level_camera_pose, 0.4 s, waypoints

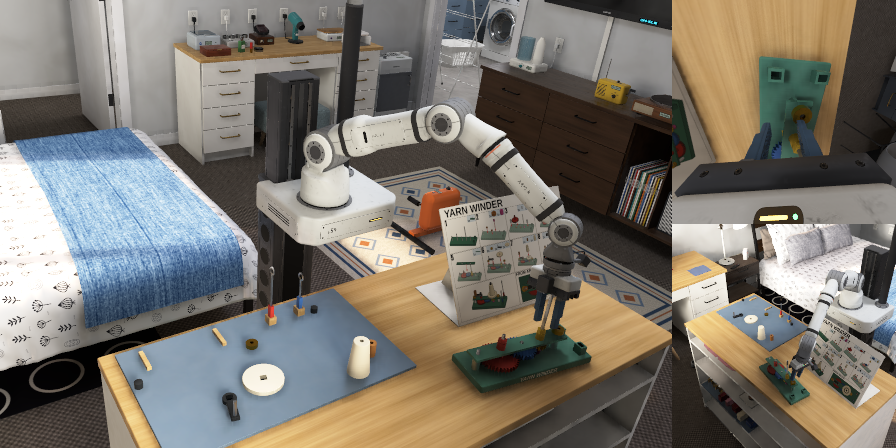R 569 863 1211, -4 97 -22, 55 -17 -82, 36. Base. Camera 1811, 4 47 88, 100 -8 0
R642716553496597478555483418036 B500500500

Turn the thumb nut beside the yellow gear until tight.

R647716550496598478556484418036
